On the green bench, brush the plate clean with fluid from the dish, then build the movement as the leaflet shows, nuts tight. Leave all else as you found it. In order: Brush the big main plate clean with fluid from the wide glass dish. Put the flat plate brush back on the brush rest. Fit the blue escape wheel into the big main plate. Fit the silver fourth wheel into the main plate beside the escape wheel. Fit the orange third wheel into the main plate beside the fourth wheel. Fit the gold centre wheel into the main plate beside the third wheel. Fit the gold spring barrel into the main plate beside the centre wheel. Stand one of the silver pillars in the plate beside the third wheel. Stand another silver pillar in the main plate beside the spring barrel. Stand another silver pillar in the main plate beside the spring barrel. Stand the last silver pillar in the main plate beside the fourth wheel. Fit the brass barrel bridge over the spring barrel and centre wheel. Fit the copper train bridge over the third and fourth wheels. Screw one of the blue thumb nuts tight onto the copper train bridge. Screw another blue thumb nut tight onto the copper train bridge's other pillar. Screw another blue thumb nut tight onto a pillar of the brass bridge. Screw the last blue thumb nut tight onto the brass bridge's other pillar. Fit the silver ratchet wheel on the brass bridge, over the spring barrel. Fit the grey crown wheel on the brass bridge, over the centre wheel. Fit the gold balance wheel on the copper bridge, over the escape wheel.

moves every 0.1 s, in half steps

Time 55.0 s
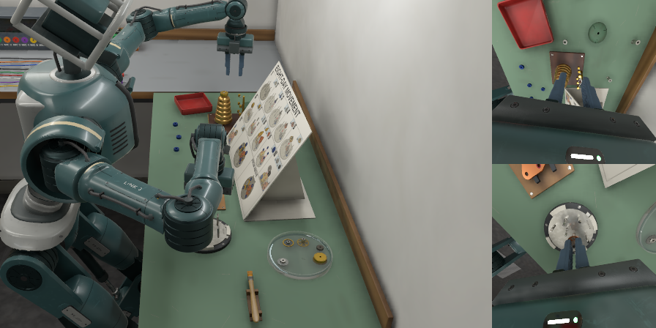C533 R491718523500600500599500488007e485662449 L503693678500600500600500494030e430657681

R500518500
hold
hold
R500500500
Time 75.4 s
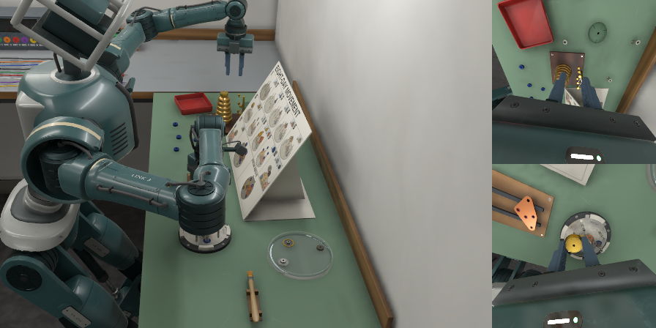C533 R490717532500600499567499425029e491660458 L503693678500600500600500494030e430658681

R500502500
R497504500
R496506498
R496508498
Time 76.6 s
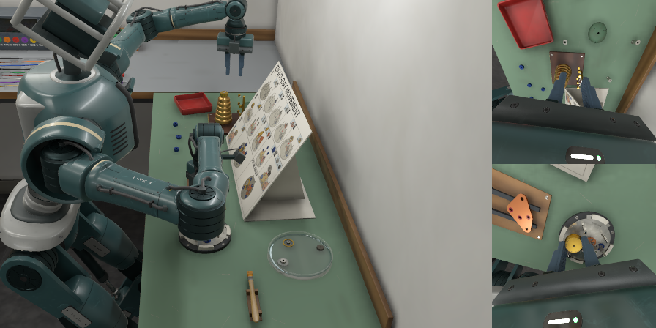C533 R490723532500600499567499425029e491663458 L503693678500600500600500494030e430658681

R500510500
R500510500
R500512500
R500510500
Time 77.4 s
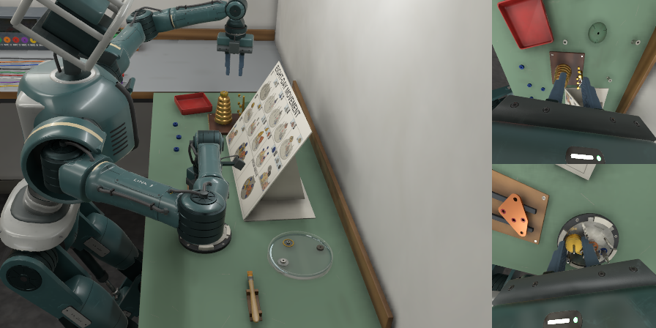C533 R490727532500600499567499425029e491666458 L503693678500600500600500494030e430658681

hold
hold
R500502500500500500510 L497510506500496500492
R500500500500500500508 L490522512500490500500
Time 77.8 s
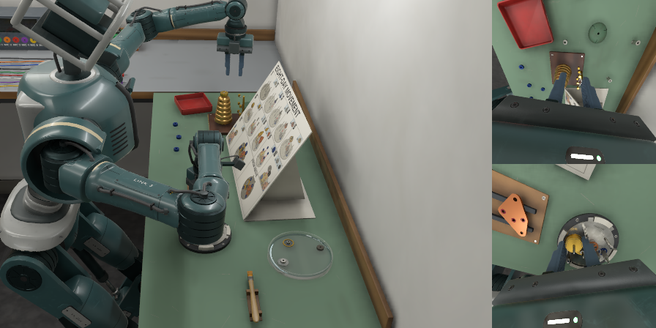C533 R490727532500600499567499425035e491666458 L503694678500600500600500495028e430658681

R500490500 L482542522500484500500
R500476500 L476562530500478500500
R500464500 L473580533500474500500
R500460500 L473588533500474500500
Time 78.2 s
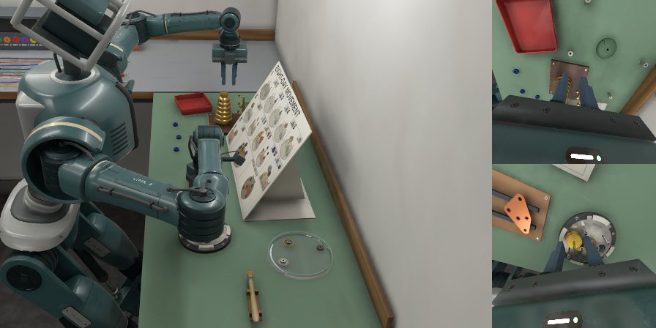C533 R490723532500600499567499425037e490663458 L498707684500600500599500510022e423661683

R502464496 L478588529500478500500
R503472489 L485576519500486500500
R508472471 L493554510500492500500
R513466450500502500503 L496534504
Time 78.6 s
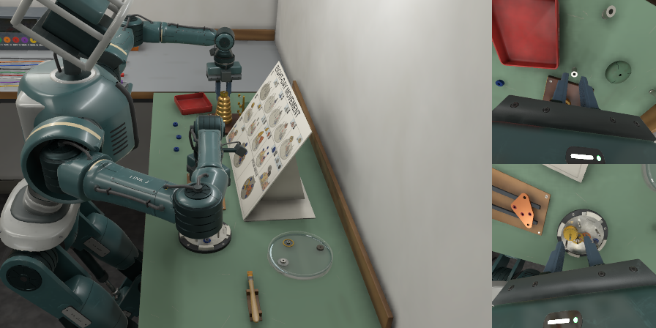C533 R490715529500600499567499425037e489660454 L494724689500600500597500522022e420663683

R520462427 L499516501
R525462412500502500500e445482423 L500506500
R528468406500504500500e438486424
R528472406e435492430
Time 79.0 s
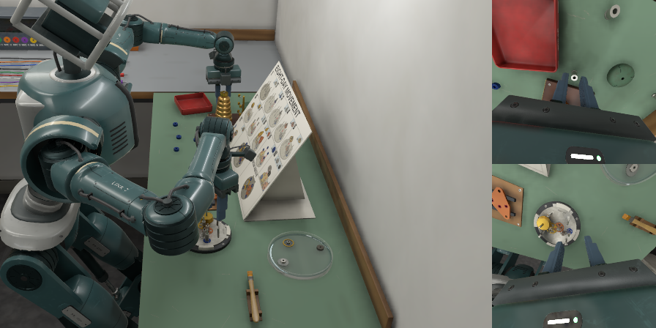C533 R495708513500600500565500424040e477656438 L494726689500600500597500523022e420663683

R526476405500502500500 L500502500
R528478403500504500500
R526480402
R526482402500504500500
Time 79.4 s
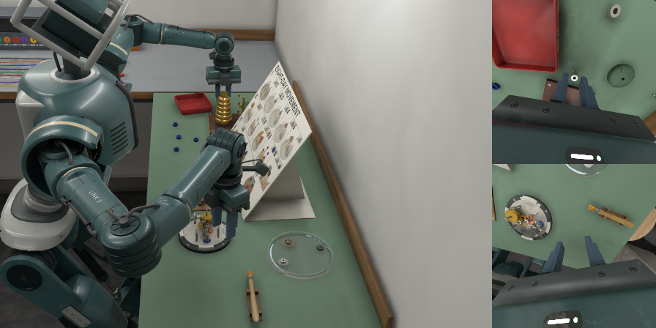C533 R501702489500600500563501423040e462657426 L494726689500600500597500523022e420663683

R526486402
R528490403499504499500
R526496410
R523502424
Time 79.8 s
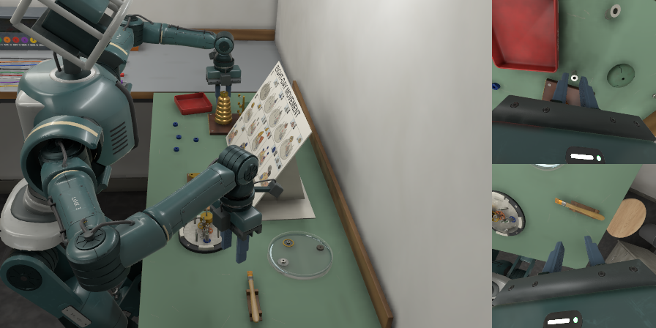C533 R507700468500600501561500421040e451659420 L494726689500600500597500522022e420663683

R515506448499502501500
R510508469
R503508486
hold
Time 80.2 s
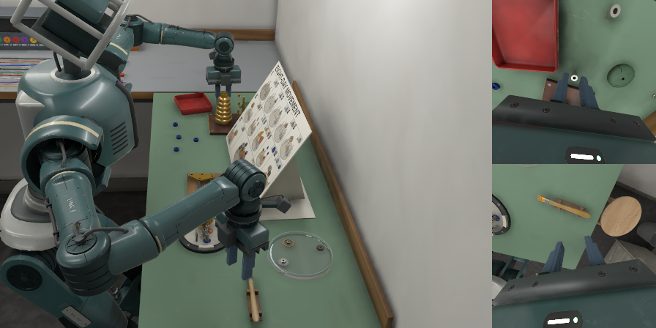C533 R509702460500600500560500420040e448660419 L494726689500600500597500522022e420663683

hold
R501500501
hold
hold
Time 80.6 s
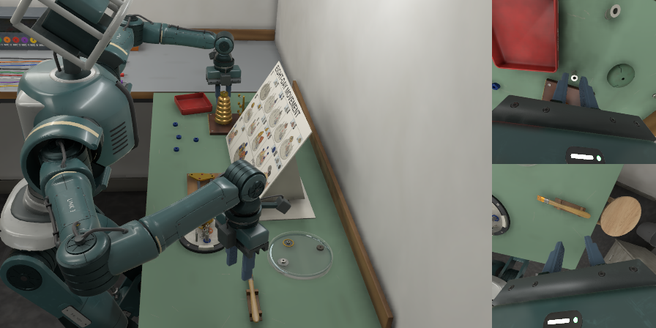C533 R509702460500600500560500420040e448660419 L494726689500600500597500522022e420663683

L500508500
L501516499
L501520499
L501520499
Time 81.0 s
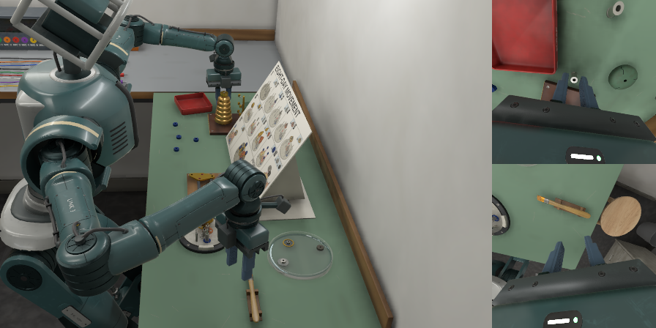C533 R509702460500600500560500420040e448660419 L494729689500600500597500522022e420663683

L500514500
hold
hold
L500500500500500500478
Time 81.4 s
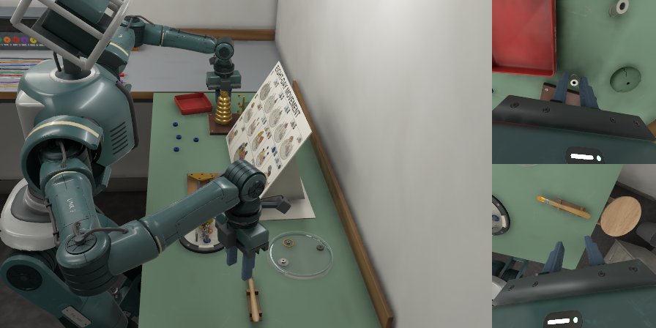C533 R509702460500600500560500420040e449660419 L494731689500600500597500522022e420663683

hold
hold
hold
hold
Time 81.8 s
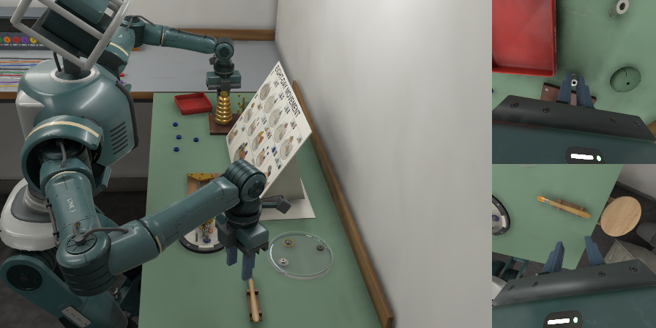C533 R509702460500600500560500420040e449660419 L494731689500600500597500522011e420663683

hold
L500488500
L500474500
L500468500
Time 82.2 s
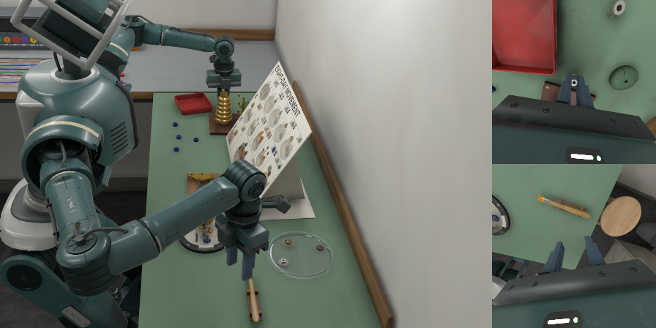C533 R509702460500600500560500420040e449660419 L494729689500600500597500522011e420663683

L497468500
L487468498
L473468492
L450466475
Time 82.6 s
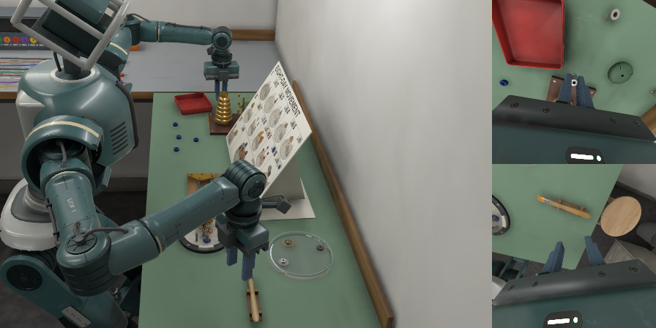C533 R509702460500600500560500420040e449660419 L492722688500600500597500523011e416663683

L435464456
L439466431
L453472410e462508494
Re500494500 L474478399e487506498
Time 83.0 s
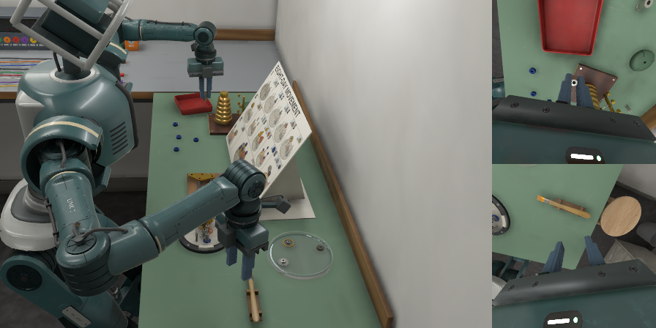C533 R509702460500600500560500420040e449660419 L479714674501600501597499523011e404663682

L489484393e517500501
L501488392e537494504
L508490391
L514490389
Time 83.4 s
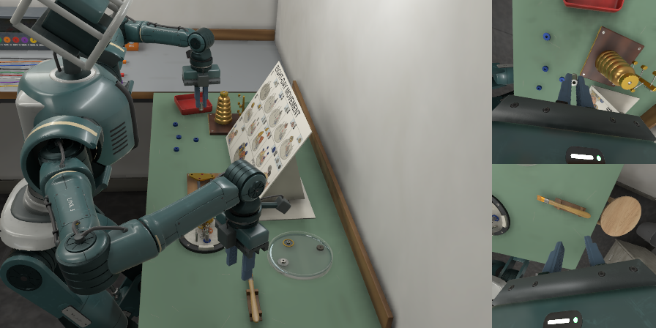C533 R509702460500600500560500420040e448659419 L479710650500600501597499523011e411663683

L517494392
L520494392
L523494392e600478484
L523496392499500501500
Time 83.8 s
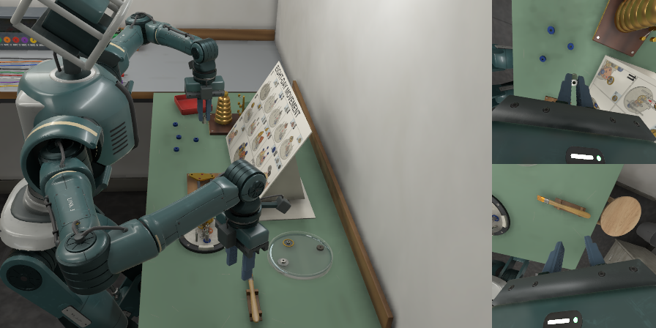C533 R509702460500600500560500420040e448659419 L483709626500600501597499523011e432659681

L524496393
L524498396
L524496393
L524496393
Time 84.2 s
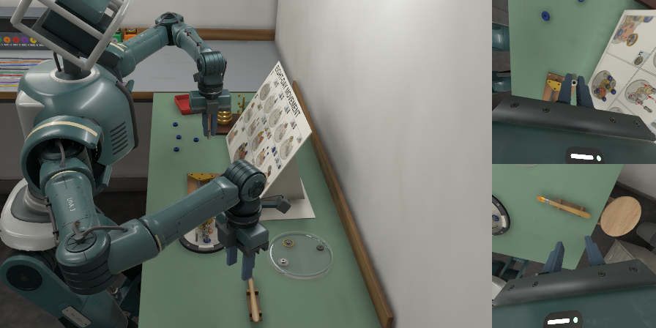C533 R509702460500600500560500420040e448659419 L488708603500600500597500523011e456655670

L522498395e592482426
L522500395e584482420
L521500393e577488412
L520500392e570494405
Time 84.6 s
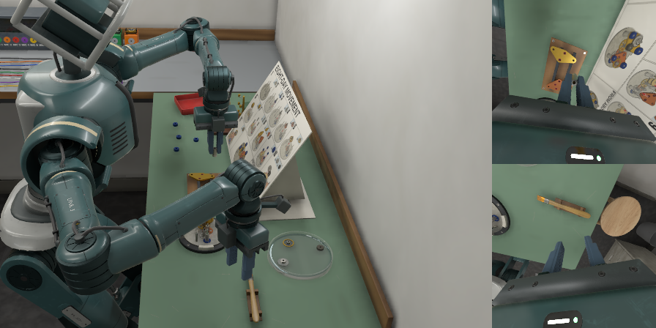C533 R509702460500600500560500420040e448659419 L492708582500600500597500523011e476652652

L518500393e559496407
L517502395e551498401
L515504393e542500398
L513504390e534498395
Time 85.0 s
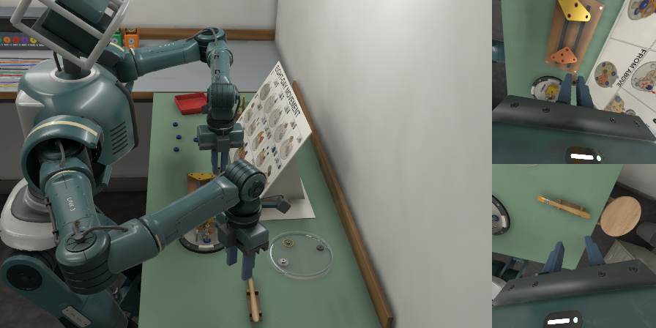C533 R509702460500600500560500420040e448659419 L496708558500600500597500523011e488651629

L510506393e524498399
L507510393
L506512394
L502516408497500500500
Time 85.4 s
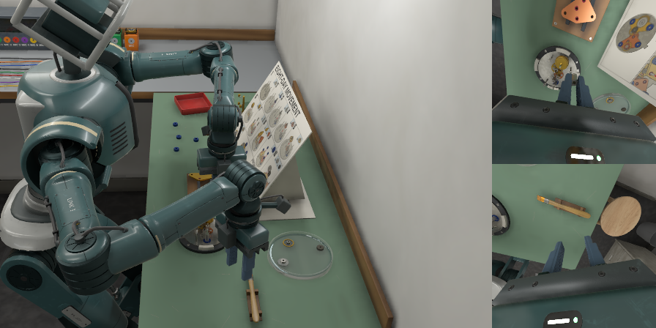C533 R509702460500600500560500420040e448659419 L498711531500600500597500523011e491652606

L499522425
L499526455
L501524480
L502516496
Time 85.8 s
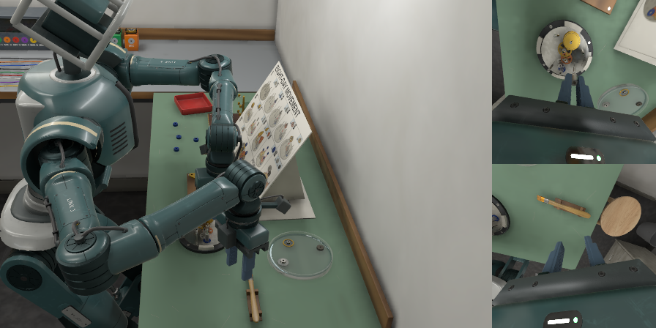C533 R509702460500600500560500420040e448659419 L498716520500600499597500523011e491656595

hold
hold
hold
L501500501
